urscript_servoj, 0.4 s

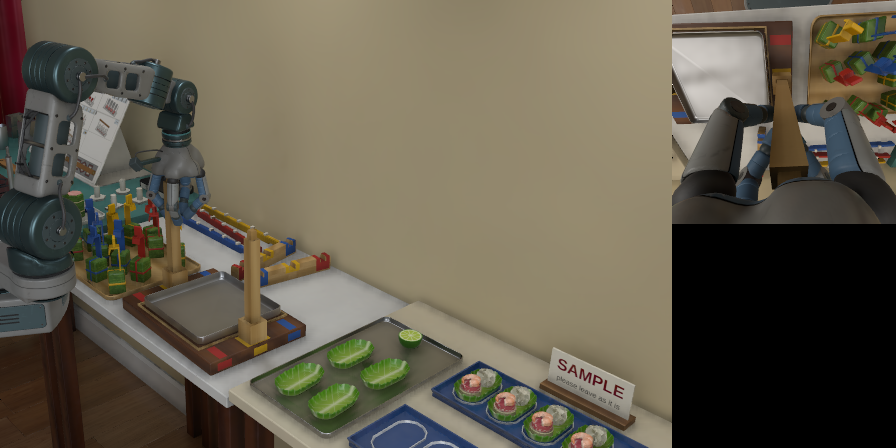R joints 58 -99 10 106 -2 62 -27, 417 99 195, 1 3 -100, 35 94 3, 20, tips 0 -25 157, 26 0 157, 0 14 153, -14 0 153. Torso joints 586. Base. Camera 267 -1558 879, 26 88 -39, 96 -27 3
servoj([1.0124, -1.7196, 0.1688, 1.8582, -0.0365, 1.0842, -0.4762])
rq_move(224)
set_thumb([0.000, -0.025, 0.157])
set_index([0.026, 0.000, 0.157])
set_middle([0.000, 0.014, 0.153])
set_ring([-0.014, 0.000, 0.153])
set_torso([0.586])
set_base([0.000, 0.000, 0.0000])

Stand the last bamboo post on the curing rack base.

servoj([1.0163, -1.7236, 0.2179, 1.9099, -0.0315, 0.9870, -0.4823])
rq_move(220)
set_thumb([0.000, -0.027, 0.157])
set_index([0.028, 0.000, 0.157])
set_middle([0.000, 0.016, 0.153])
set_ring([-0.016, 0.000, 0.153])
set_base([0.000, 0.000, 0.0003])
